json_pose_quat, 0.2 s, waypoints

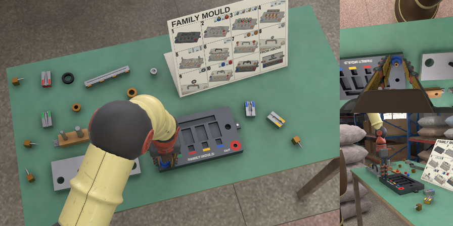R 275 -390 53, -1 0 -100, 39 92 -1, 35. Base. Camera -99 -149 1433, 33 -23 -91, -56 -83 1
{"arm": {"position": [0.275, -0.390, 0.053], "rotation": [0.005, -0.198, -0.980, 0.003], "gripper": 0.035}, "base": [0.000, 0.000, 0.000]}

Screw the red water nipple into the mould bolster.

{"arm": {"position": [0.280, -0.389, 0.082], "rotation": [0.004, -0.197, -0.980, -0.001], "gripper": 0.046}, "base": [0.000, -0.001, 0.000]}
